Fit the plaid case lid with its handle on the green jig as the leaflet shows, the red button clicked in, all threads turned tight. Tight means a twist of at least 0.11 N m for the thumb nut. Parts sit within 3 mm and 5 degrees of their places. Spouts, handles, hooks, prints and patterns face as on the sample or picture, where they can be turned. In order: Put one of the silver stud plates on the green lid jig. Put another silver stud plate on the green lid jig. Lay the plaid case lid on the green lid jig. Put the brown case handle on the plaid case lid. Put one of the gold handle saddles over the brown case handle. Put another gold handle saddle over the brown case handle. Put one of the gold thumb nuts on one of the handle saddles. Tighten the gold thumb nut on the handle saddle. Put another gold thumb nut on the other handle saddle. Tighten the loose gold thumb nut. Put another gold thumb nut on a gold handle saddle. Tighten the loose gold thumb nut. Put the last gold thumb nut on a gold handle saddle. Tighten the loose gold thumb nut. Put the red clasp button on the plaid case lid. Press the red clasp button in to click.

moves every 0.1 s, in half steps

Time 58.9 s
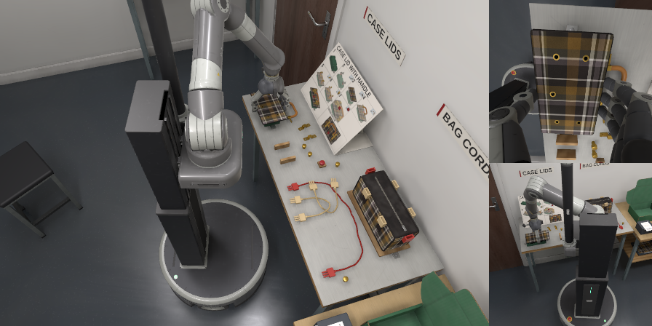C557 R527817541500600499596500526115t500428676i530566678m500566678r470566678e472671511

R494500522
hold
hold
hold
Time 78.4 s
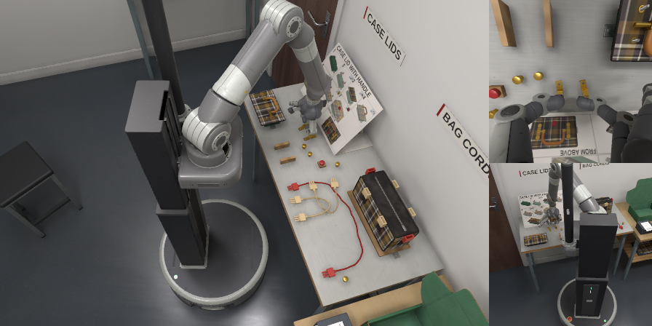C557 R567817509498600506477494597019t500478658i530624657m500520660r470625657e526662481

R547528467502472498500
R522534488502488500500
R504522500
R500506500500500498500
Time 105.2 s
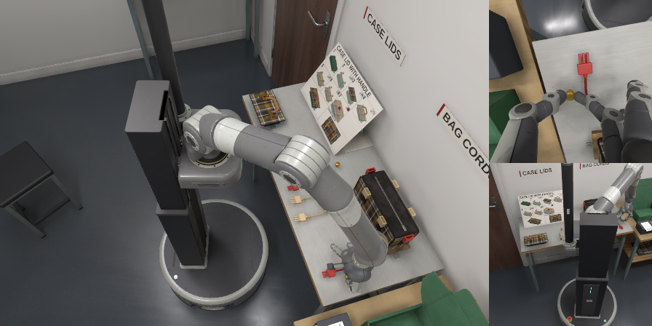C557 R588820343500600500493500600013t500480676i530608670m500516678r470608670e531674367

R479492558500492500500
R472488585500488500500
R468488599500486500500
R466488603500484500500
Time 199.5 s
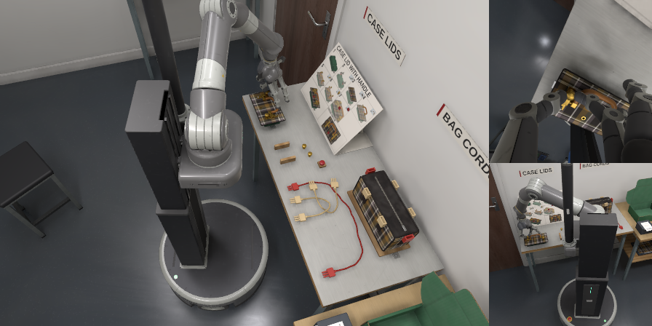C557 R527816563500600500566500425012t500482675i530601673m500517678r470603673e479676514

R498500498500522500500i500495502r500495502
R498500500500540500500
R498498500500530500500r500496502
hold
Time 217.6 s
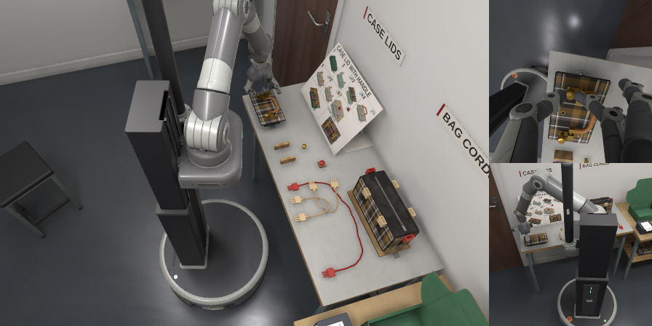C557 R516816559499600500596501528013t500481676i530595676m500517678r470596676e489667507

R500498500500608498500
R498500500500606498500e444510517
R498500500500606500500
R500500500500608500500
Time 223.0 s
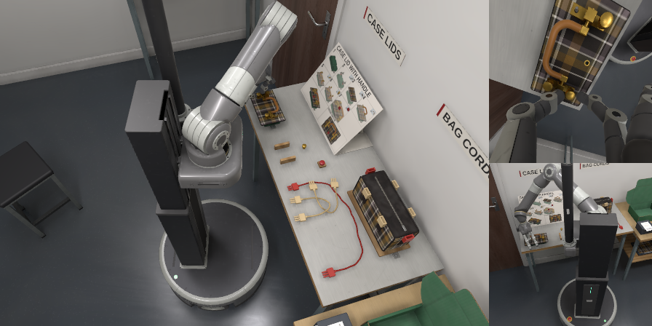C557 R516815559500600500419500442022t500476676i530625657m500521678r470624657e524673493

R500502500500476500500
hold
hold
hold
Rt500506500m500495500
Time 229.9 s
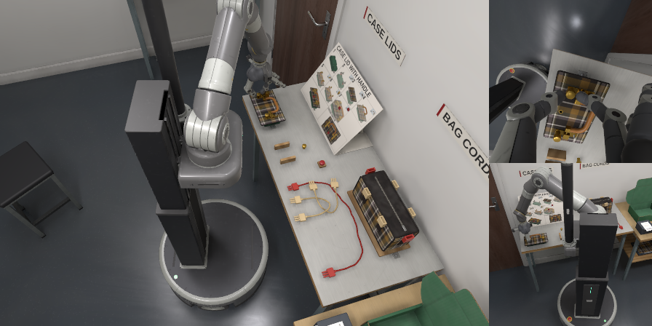C557 R516815559500600500583500555020t500477675i530624658m500521678r470622659e492666505

R502500498500394500500
R500500498500392500500
R500500498500392500500
R500500500500394500500
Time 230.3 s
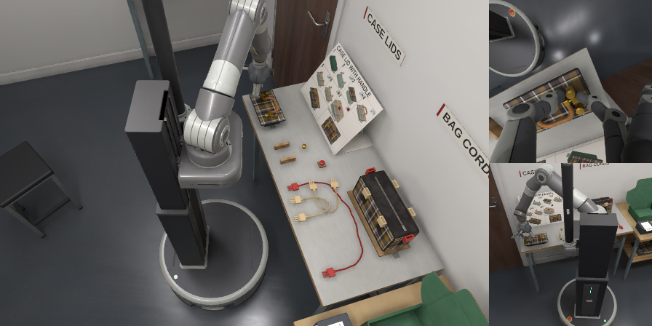C557 R516815559500600500525500597020t500477675i530624658m500521678r470622659e502666502

R500500500500394500500
R500500500498394500500
R500500500498394500500
R500500500500392502500
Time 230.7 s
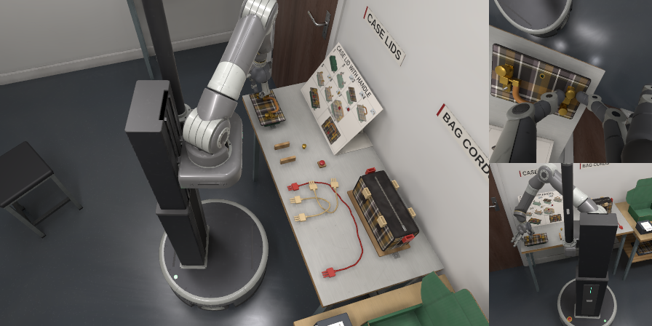C557 R516815560500600500437500577020t500477675i530624658m500521678r470622659e510668499

R500500498500392502500e532508485
R500500498500394500500
R498500500500394500500
R500500500500392500500
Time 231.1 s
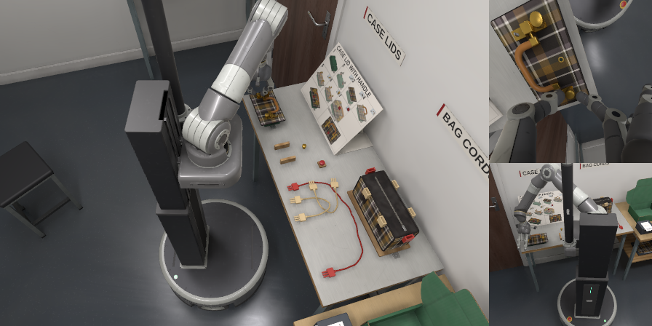C557 R515815560500600500401500515020t500477675i530624658m500521678r470622659e518670496

R502500500500392500500
R500500500500396500500
R500500500500398500500
R500502498500398500500
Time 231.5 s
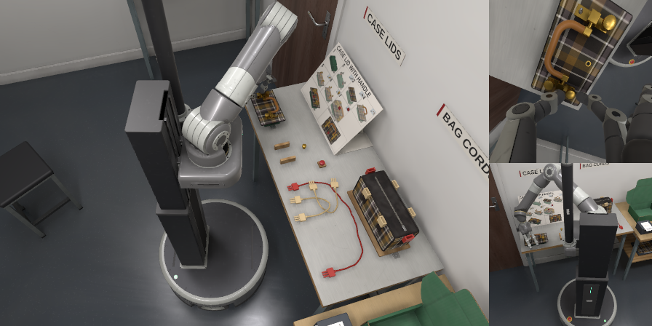C557 R516815559500600500428500431020t500477675i530624658m500521678r470622659e524673493

R500504498500402500500e538524483
R500502500500438500500
R500500500500480500500
R498500500500498500500
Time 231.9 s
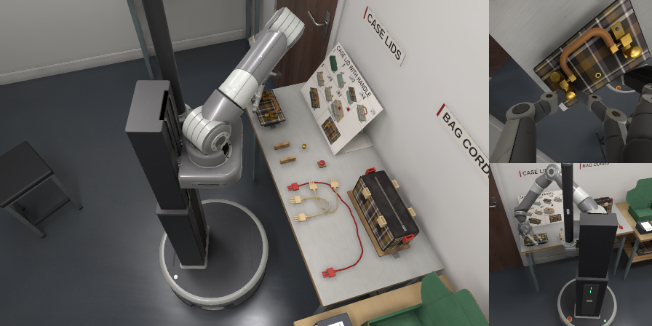C557 R516815559500600500459500409020t500477675i530624658m500521678r470622659e529677491

hold
hold
hold
R500498500t500504501m500495500r500502498
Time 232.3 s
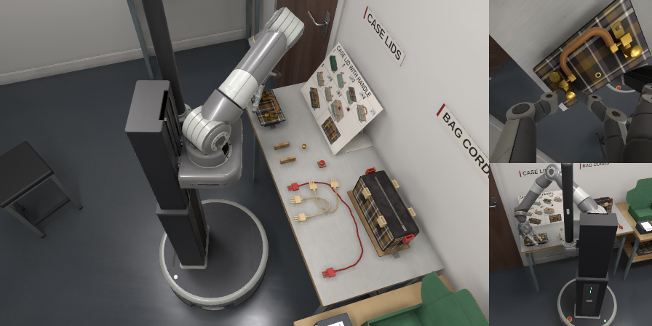C557 R516816559500600500459500409020t500477675i530624658m500521678r470622659e529677491

hold
Rt500504500m500495500
Rt500506500m500499500
Rt500503499m500495498
R500500500t500505498i500497503m500490496r500499500
Rt500505497i500492507m500489496r500494505
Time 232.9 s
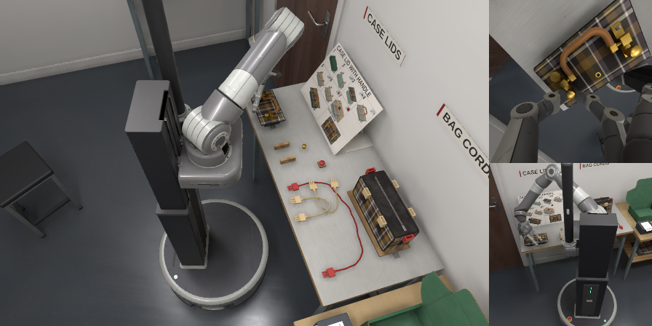C557 R516815560500600500459500409013t500481676i530624658m500518679r470621660e529677491

Rt500506497i500491507m500489496r500492506
R500500500500520500500i500490508r500494505
R500500500500560500500t500506498i500492506r500496503
R500500500500590500500i500492505r500498501
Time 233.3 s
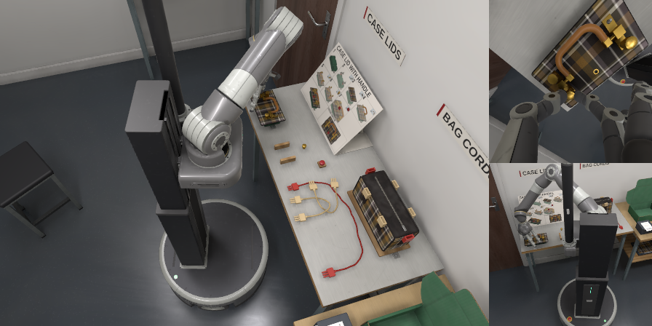C557 R516815559500600500440500420012t500482676i530613667m500517678r470610669e528676491

R500500500500600500500i500496503r500498501
R500500500500602500500i500497502
R500500500500604500500i500496502r500496502
R500500500500604500500i500499501r500495503
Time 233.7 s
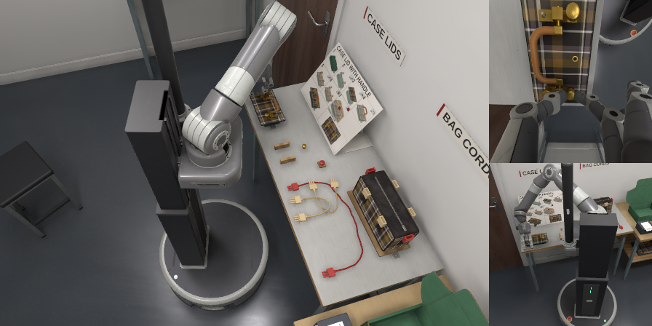C557 R516815559500600500401500486012t500482676i530606671m500517678r470607670e523673494

R500500500500604500500i500499501r500494503
R500500500500606500500i500498501r500495503
R500500500500606500500i500500499r500496502
R500500500500606500500i500502498r500496502
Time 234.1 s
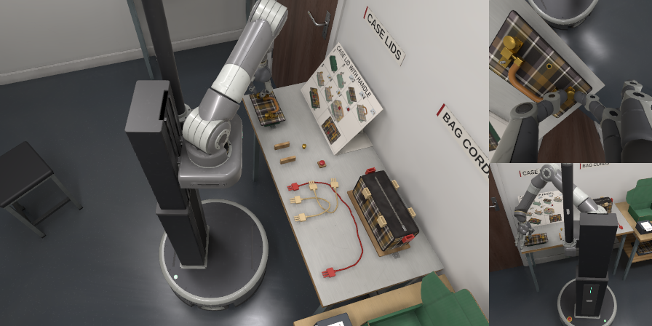C557 R516815559500600500416500554012t500482676i530603673m500517678r470601674e516670496

R500500500500606500500t500505498i500508495m500491497r500499500
R500500500500604500500i500510494r500501499
R500500500500604500500
R500500498500606500500i500506496r500503498
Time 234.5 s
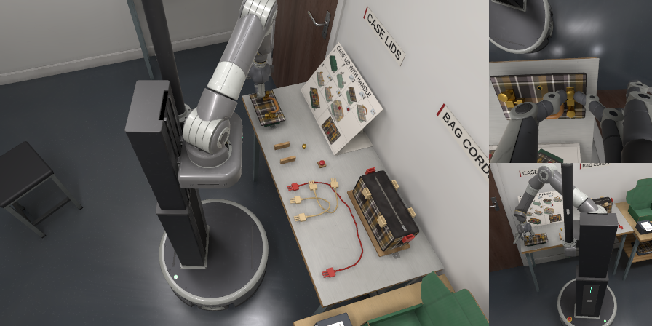C557 R516815560499600500492500600012t500481676i530609669m500516678r470600674e509668500

R500500498500606500500
R500500500500606500500
R500498500500604500500
R500498498500604500500
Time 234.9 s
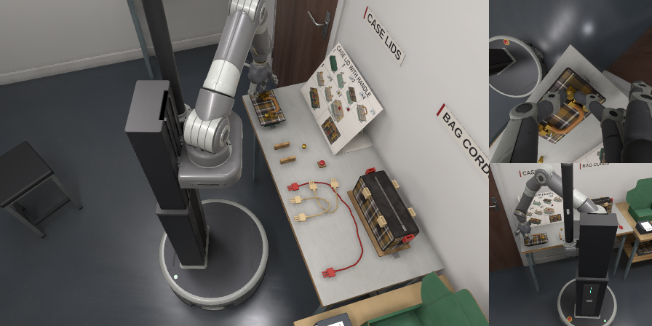C557 R516815560500600500568500573012t500481676i530612667m500516678r470602672e500667503

R500500498500606500500
R500502498498606500500
R498502500498604500500
R498502500500604500500
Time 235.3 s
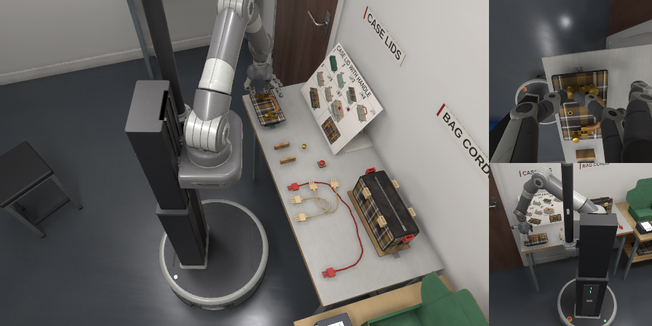C557 R516815560500600500600500500009t500483675i530612667m500514678r470602672e491667506

R498502498500606498500
R498502498500604498500
R498504500500604500500
R498504500500604500500m500494498r500501500
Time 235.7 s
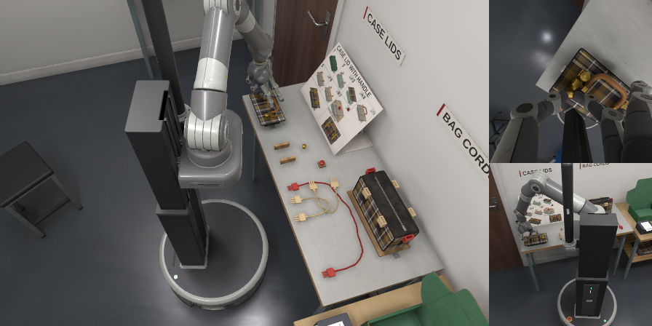C557 R516815559500600500568500427007t500484675i530612667m500514677r470602672e481668509

R498504500500604500500
R498502500500592500500t500502500
R498502500500552500500
R498504500
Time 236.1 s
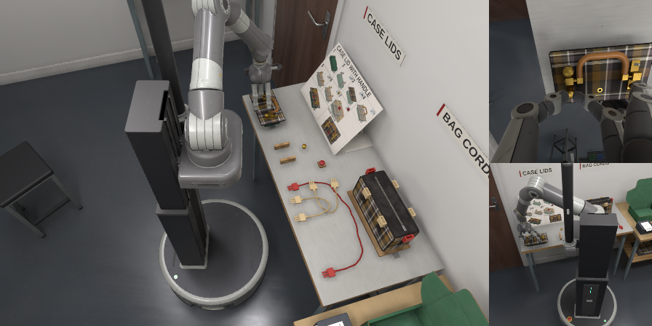C557 R516815559500600500511500401006t500485675i530612667m500514677r470603672e473671511

Rt500502499
hold
Ri500501499
Rt500499500i500503498m500497499r500504497
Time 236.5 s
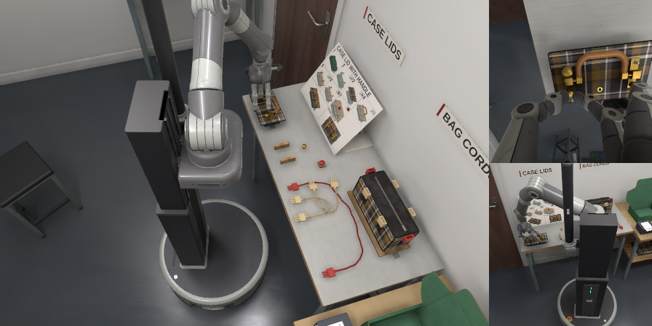C557 R516815559500600500511500401005t500486674i530612667m500513677r470603672e473671511

Rt500495501i500505496m500502500r500513491
Rt500492502i500513489m500507501r500516489
Rt500492502m500507501r500517488
Rm500507501
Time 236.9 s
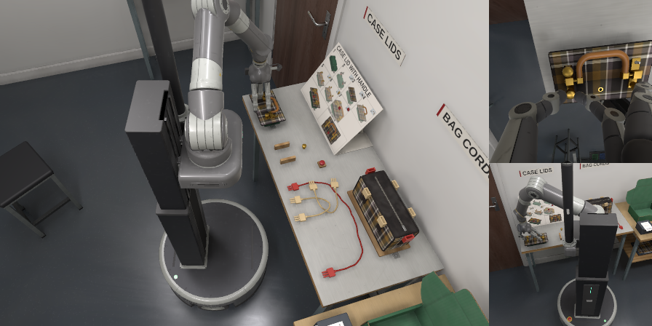C557 R516815560500600500511500401016t500479676i530618663m500518678r470619661e473671511

Rt500497500
Ri500503497m500501500
R500500500i500503497
hold
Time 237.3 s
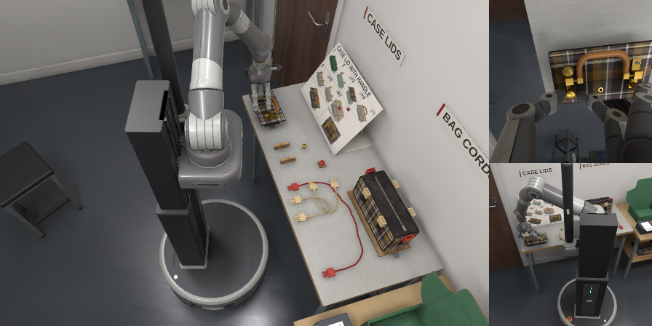C557 R516815560500600500512500401022t500477676i530618662m500522678r470624657e473671511

R500500500500496500500i500506494
R500502498500464500500
R500504498500424500500
R502504498500402500500
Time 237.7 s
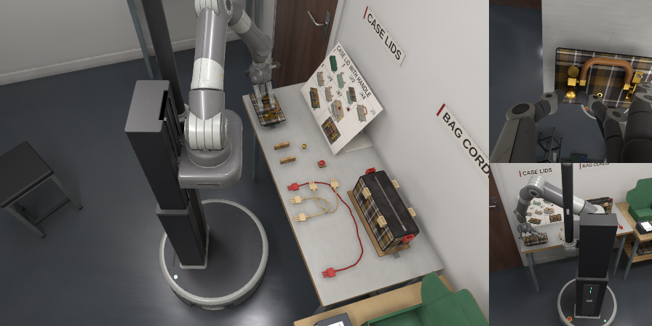C557 R516816559500600500540500408022t500477676i530619662m500522678r470624657e477670510

R500502500500400500500
R500500502500432500500
hold
R498500498500496500500
